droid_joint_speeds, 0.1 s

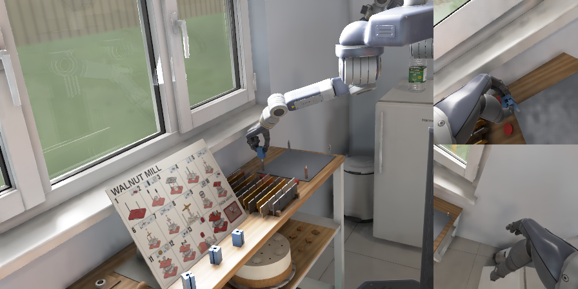R joints 74 84 -49 100 77 -96 19, 459 -374 422, 0 0 -100, 100 0 0, 96, tips 15 -12 123, 21 106 124, 4 106 125, -13 107 122, -28 104 102. L joints -55 69 106 90 -35 -49 -41, 563 146 106, 5 -17 -98, -98 -21 -2, 21, tips 15 -29 124, 23 -66 125, 6 -65 125, -10 -43 56, -22 -42 51. Torso joints 616. Base. Camera -590 1290 706, 74 -59 -33, -65 -75 -10

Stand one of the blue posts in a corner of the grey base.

[0.00, 0.00, 0.00, 0.00, 0.00, 0.00, 0.00, 0.00, 0.000, 0.000, 0.000, 0.000, 0.000, 0.000, 0.000, 0.000, 0.000, 0.000, 0.000, 0.000, 0.000, 0.000, 0.000, -0.01, -0.04, 0.02, -0.03, 0.05, 0.03, -0.01, 0.93, 0.000, 0.000, 0.000, 0.000, 0.000, 0.000, 0.000, 0.000, 0.000, 0.000, 0.000, 0.000, 0.000, 0.000, 0.000, 0.000, 0.000, 0.000, 0.00]
